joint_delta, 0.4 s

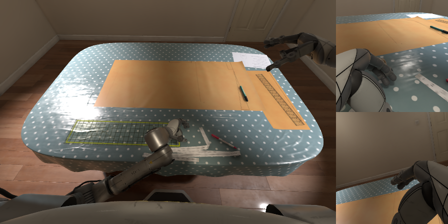R joints 14 60 18 109 -97 61 -132, 580 -337 404, 29 77 -57, 96 -27 13, 104, tips 9 -10 133, 26 112 135, 7 113 135, -11 43 71. L joints 8 14 -55 115 -6 -59 72, 464 -81 28, 2 -57 -82, -100 6 -7, 59, tips 12 -13 134, 26 -89 135, 7 -88 135, -11 -43 72. Torso joints 723. Camera 127 0 663, 59 2 -80, 3 -100 0

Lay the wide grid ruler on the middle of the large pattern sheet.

R501500498499499500500500t500500500i500500500r500500500 L485536513505516534495501t500500500i500501500r500500500
